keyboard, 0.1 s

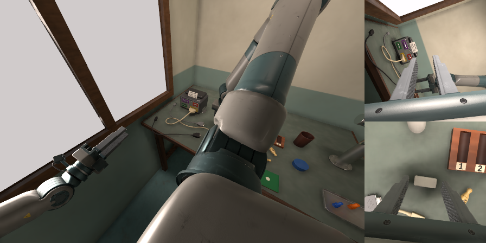R 261 544 598, 16 97 20, 80 0 -60, 66. L -250 383 352, 48 -6 87, 12 -98 -14, 32. Camera 592, 0 67 74, 100 0 0

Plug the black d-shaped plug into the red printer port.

R> d2 f7
